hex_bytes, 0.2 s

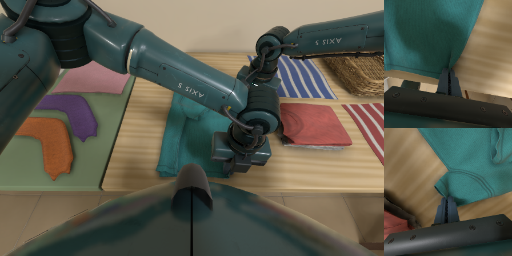R 177 414 414, -5 100 4, -85 -6 53, 3. L 91 414 196, -6 100 1, 100 6 -7, 3. Base. Head 0 52. Camera 428, 0 79 62, 100 0 0

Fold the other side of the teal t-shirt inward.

7FE81B7F4800800800F4D80B7E67F5800800800F62800800800800800
